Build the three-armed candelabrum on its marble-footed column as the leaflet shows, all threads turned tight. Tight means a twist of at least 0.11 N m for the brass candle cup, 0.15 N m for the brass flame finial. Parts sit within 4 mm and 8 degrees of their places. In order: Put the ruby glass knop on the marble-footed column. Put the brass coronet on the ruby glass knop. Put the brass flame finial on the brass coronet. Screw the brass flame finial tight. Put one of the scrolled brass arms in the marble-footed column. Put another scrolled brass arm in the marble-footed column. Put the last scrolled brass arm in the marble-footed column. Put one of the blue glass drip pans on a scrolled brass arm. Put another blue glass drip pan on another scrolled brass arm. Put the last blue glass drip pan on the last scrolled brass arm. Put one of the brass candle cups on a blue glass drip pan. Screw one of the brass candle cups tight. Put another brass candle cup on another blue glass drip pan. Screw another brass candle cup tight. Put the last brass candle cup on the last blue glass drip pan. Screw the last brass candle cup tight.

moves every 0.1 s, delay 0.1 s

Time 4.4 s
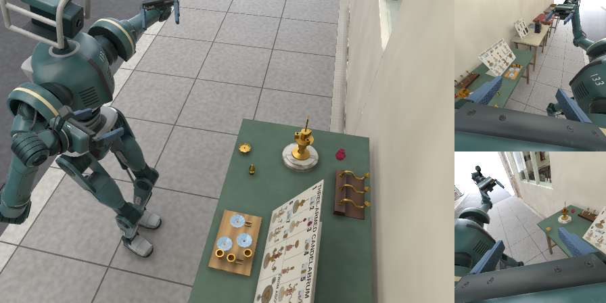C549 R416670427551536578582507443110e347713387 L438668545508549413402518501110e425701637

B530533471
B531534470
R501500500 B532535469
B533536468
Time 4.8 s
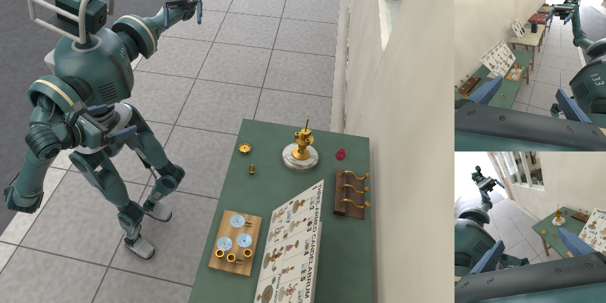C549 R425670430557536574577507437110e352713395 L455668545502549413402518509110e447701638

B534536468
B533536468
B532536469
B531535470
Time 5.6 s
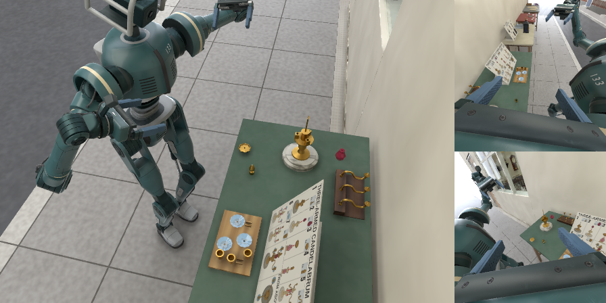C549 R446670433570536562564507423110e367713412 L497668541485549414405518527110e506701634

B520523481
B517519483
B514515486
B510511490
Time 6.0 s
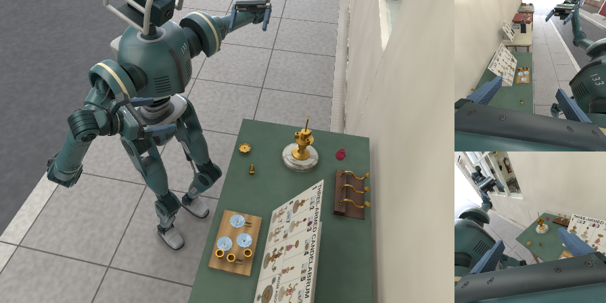C549 R453670434574536557559507419110e374713418 L512668537479549415407518533110e528701629

B506507494
B503504497
hold
hold
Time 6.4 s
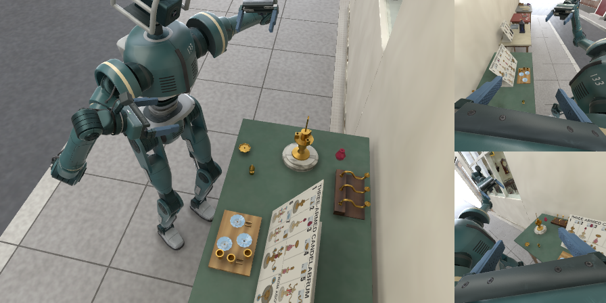C549 R455670434575536556557507418110e375713419 L515668536478549416408518535110e532701628

L511511496501497500460
L524522493502493501460
L534531490503490502462
L540536488504488502500
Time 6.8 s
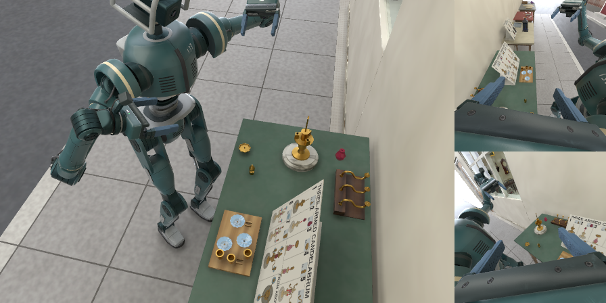C549 R455670433575536556557507418110e375713419 L522674534483550415406517529091e532708626

L541538488504487502500
L541538489504487501500
L542538489504487501500
L542538488504487501500
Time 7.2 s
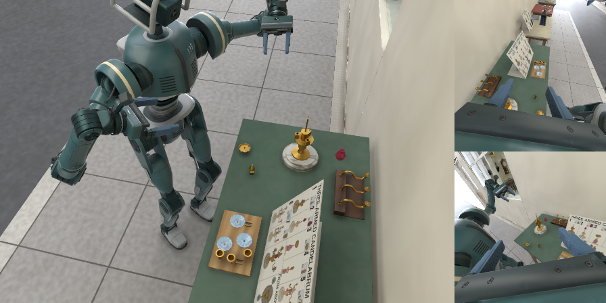C549 R455670433575536556557507418110e375713419 L538689530496554416402513514066e531716625

L541538488504488501500
L541538489504488502500
L542538489504487501500e500491504
L542538488504487501500e503483504
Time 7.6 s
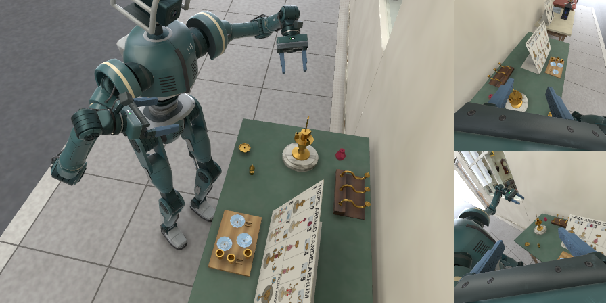C549 R455670433575536556557507418110e375713419 L559707524510560420401509494066e530717626

L541538488503487501500e506481500
L540538489503487501500e508490494
L539540490503487502500e510509484
L537541490503487502500e509524478
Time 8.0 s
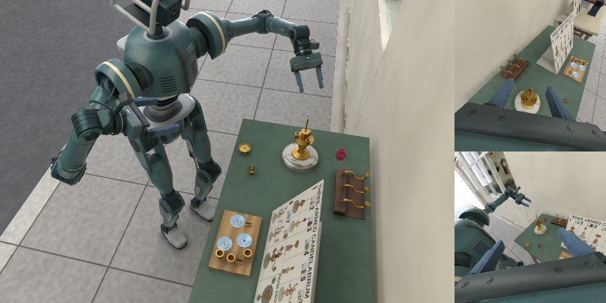C549 R455670433575536556557507418110e375713419 L577724519524564427403508475066e534714623

L535544491503487502500
L533545492503487502500
L530547493502487503500
L528548493502487503500
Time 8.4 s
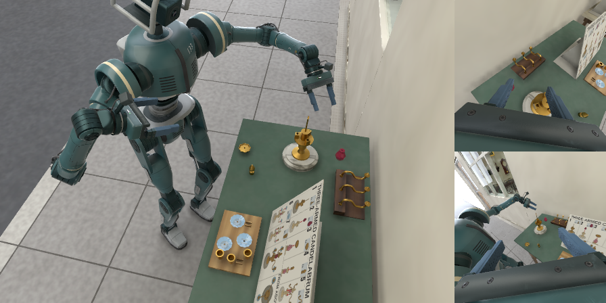C549 R455670433575536556557507418110e375713419 L590741516533568434409506460066e536723615

L527550494502487503500
L525550494502487503500
L525550495502487503500
L525550495502488503500
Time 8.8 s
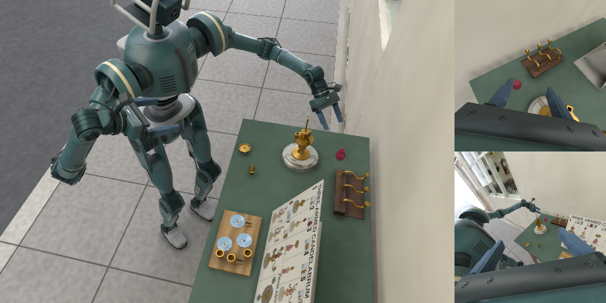C549 R455670433575536556557507418110e375713419 L603766513542572445419502442066e535737602

L524550495502488503500
L523548495502487503500
L520541496502489502500
L515530497502492501500
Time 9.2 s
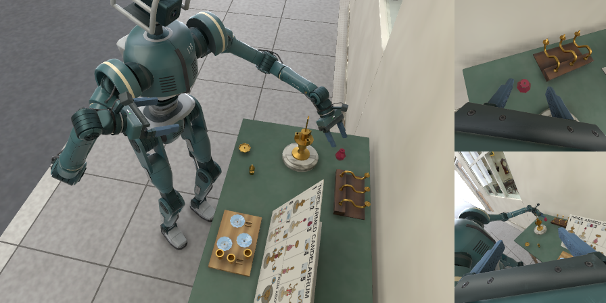C549 R455670434575536555557507418110e375713419 L613785511546575453429500429066e535742591

L508516498
L503505500500498500500
hold
hold
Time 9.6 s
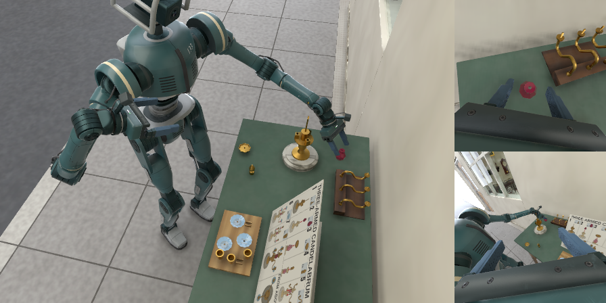C549 R455670433575536556557507418110e375713419 L617793510549577458435500424066e535744584

hold
hold
L501499500
hold
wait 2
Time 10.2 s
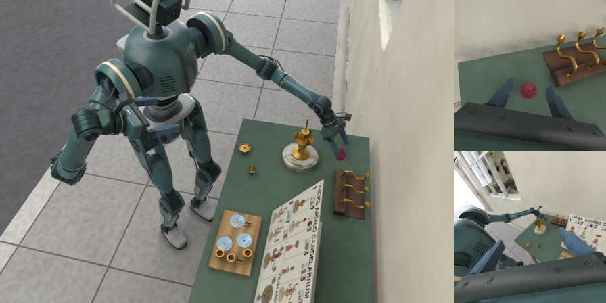C549 R455670433575536556557507418110e375713419 L617793510549577458435500424066e535744584

L500509499
L501517498
L501519497
L501517498500501500500
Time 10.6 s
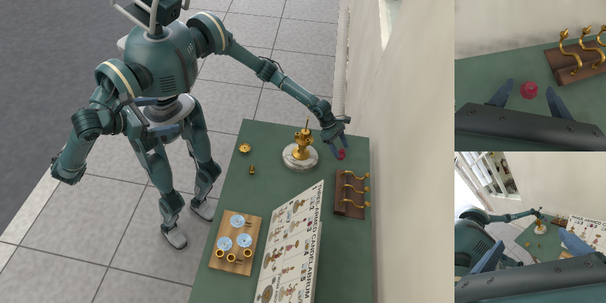C549 R455670433575536556557507418110e375713419 L618798509549577458435500424066e534745581

L501516499
L500514499
L500509499
hold
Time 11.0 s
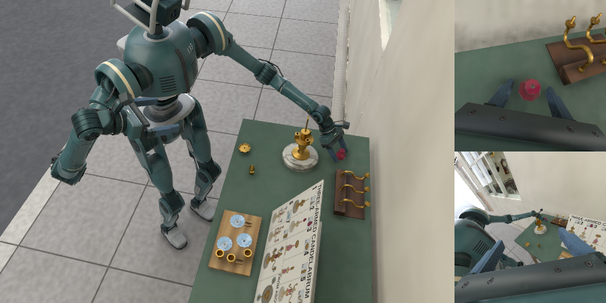C549 R455670433575536556557507418110e375713419 L618804509549577458434500425066e534746578

hold
L500499500500500500469
hold
L500500500
hold
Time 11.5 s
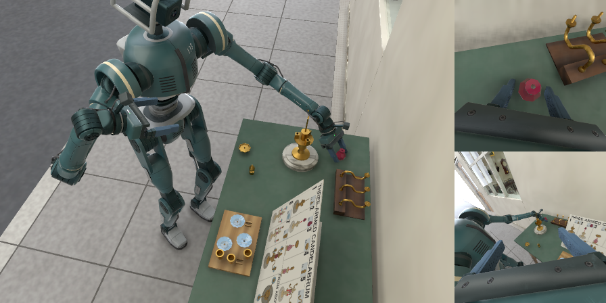C549 R455670433575536556557507418110e375713419 L618804509549577458434500425051e534746578

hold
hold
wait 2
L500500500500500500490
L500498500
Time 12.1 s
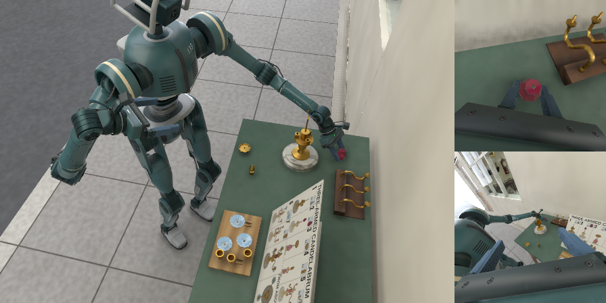C549 R455670433575536556557507418110e375713419 L618804509549577458434500425041e534746578

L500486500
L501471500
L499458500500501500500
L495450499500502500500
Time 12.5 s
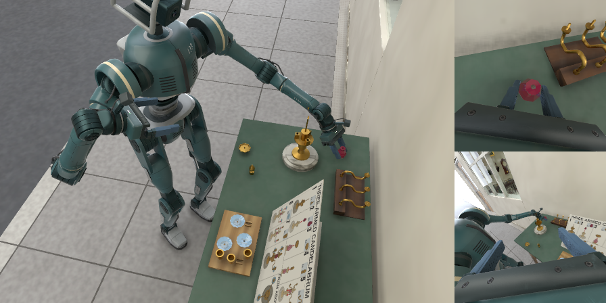C549 R455670433575536556557507418110e375713419 L618798508549577458434500425041e535745581

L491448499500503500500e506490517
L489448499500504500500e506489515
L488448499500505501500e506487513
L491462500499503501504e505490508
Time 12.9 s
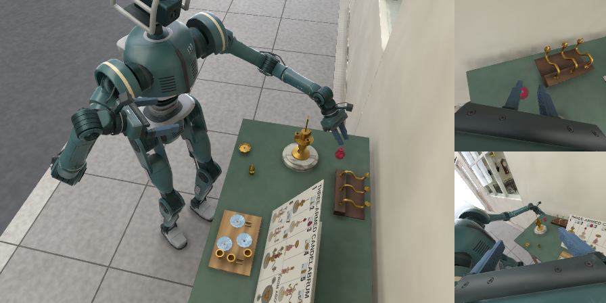C549 R455670433575536556557507418110e375713419 L613773508547576455430501428031e538738590

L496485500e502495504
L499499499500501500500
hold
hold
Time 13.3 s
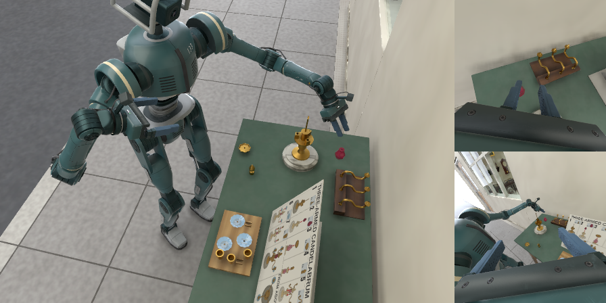C549 R455670433575536556557507418110e375713419 L611766508545576454429500430035e539737591

L502508501500499500531
L504519501500498500500
L506530502500498500500
L508536502500497500500
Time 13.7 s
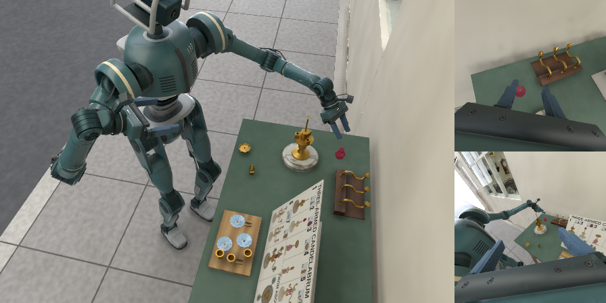C549 R455670433575536556557507418110e375713419 L613771508546576455430500429057e538739590

L508538502500497500500
L507536502500497500500
L506529503
L504520502500498500500
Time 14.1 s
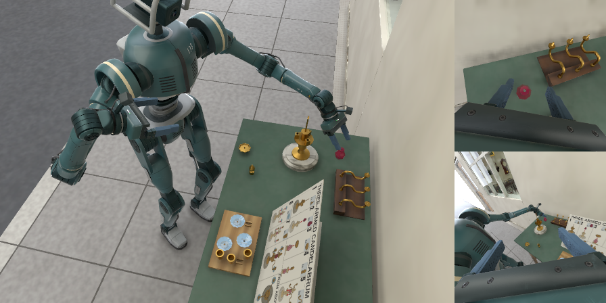C549 R455670433575536556557507418110e375713419 L616786509548577457433500426066e536742586

L502509501
hold
L500500500
hold
hold
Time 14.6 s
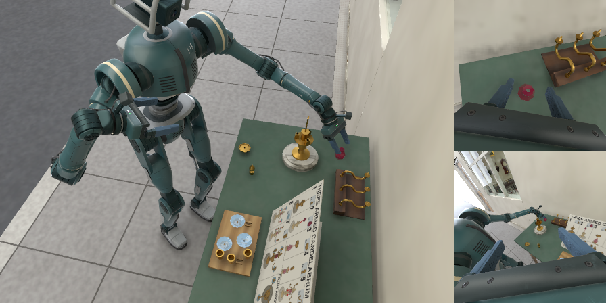C549 R455670433575536556557507418110e375713419 L617791510548576457434500425066e535743584

hold
L500511501500501500500
L499521502500502500500
L499524502
L500520500500501500500
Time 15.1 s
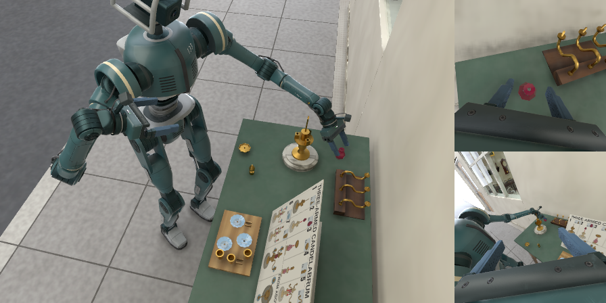C549 R455670433575536556557507418110e375713419 L617797510548577457433500426066e534745583

L501518499
L501515499
L500509499
L500503500
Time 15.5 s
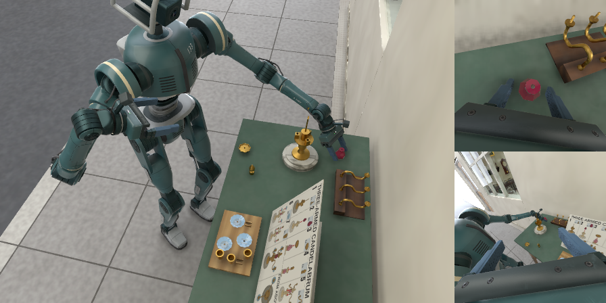C549 R455670433575536556557507418110e375713419 L618804510547577456432500426066e534746580

hold
L500500500501500500467
hold
L500500500500500500500
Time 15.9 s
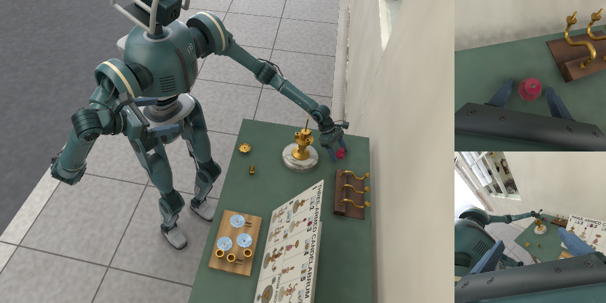C549 R455670434575536556557507418110e375713419 L618804510547577457432500426060e534746579

hold
hold
hold
hold
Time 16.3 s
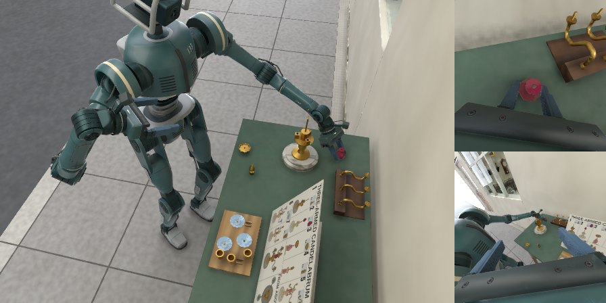C549 R455670433575536556557507418110e375713419 L618804510547577457432500426040e534746580

hold
L500486500500500500490
L500470500
L499456499500501500500
L495450499500502500500
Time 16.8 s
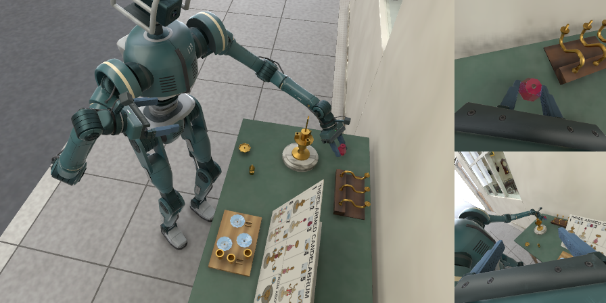C549 R455670434575536556557507418110e375713419 L617793510547577457432500427040e535743584

L492447499499503500500
L489447498499503500500
L488447498500504500500e506488511
L487447498500504500500
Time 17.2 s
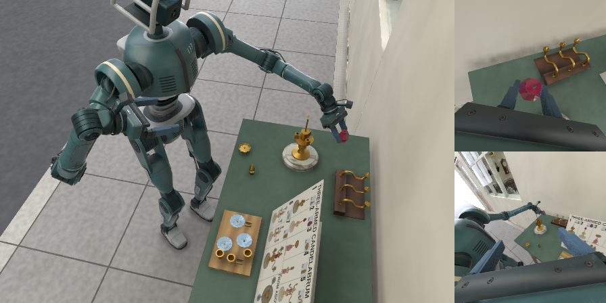C549 R455670434575536556557507418110e375713419 L613773510546577455429500429040e538739590

L482449498500504500500
L477451498499504500500
L471456497499504501500
L466459497500504501500
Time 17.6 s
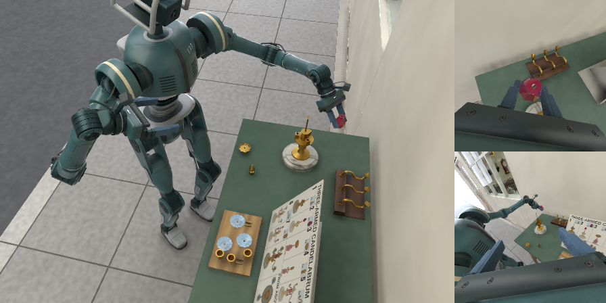C549 R455670434575536556557507418110e375713419 L602750509542577452425500434040e540732596

L461463497500504500500
L460469497500504500500
L465484498
L474497498499502500500
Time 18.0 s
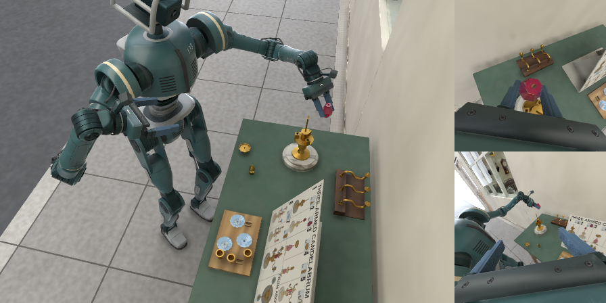C549 R455670434575536556557507418110e375713419 L587738508540577450422501438040e541729599

L486502499
hold
hold
L500500499
L499500500
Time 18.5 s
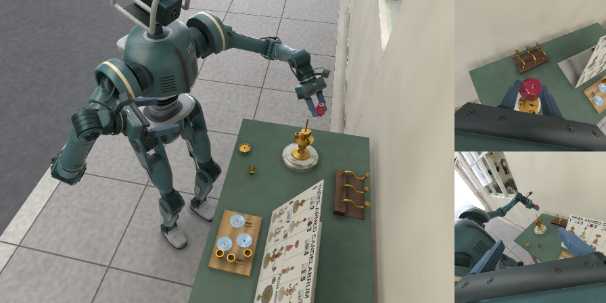C549 R455670433575536556557507418110e375713419 L582738508540576449421500439040e540730601

L493500502
L486500504501500501500
L483501505
L483503505
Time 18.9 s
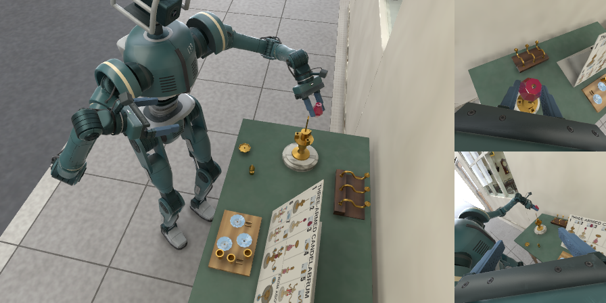C549 R455670434575536556557507418110e375713419 L579739508539577450421500439040e540729602

L488505504
L493505502
hold
L499501500
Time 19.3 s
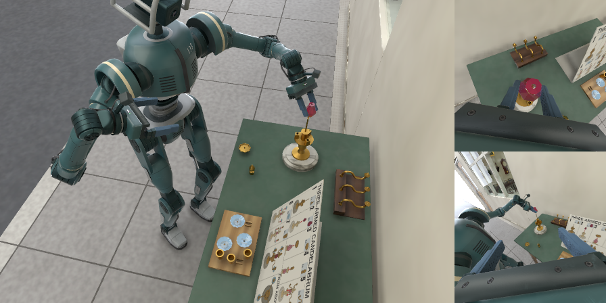C549 R455670434575536556557507418110e375713419 L573741510539577450421500439040e538730605

hold
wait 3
L499499500
hold
hold
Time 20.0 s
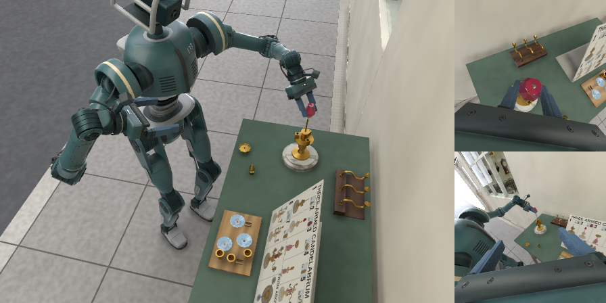C549 R455670433575536556557507418110e375713419 L573741510539577450421500439040e538730605

hold
L500501500
L500503500
L500505500
L499505500
L499505500
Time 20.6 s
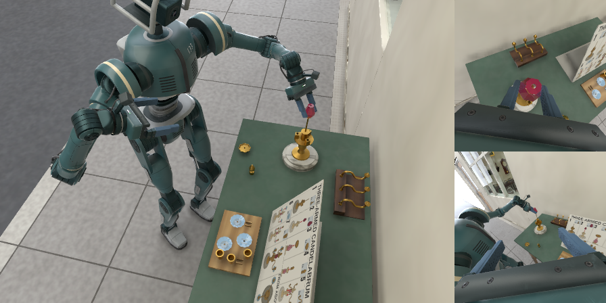C549 R455670433575536556557507418110e375713419 L573742510539577450421500439040e538730605

L500504500
L500504500
L500505500
L500505500
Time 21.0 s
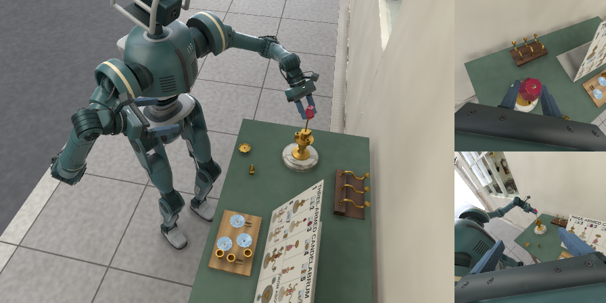C549 R455670433575536556557507418110e375713419 L573745510539577450421500439040e537731606

L500505500
L500504500
hold
hold
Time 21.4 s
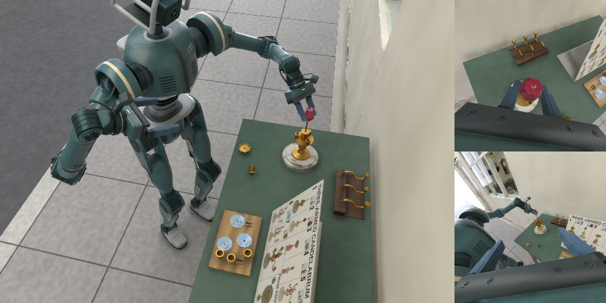C549 R455670433575536556557507418110e375713419 L573746510539577450421500439040e537731606

hold
L499509500
L499520500
L499526500
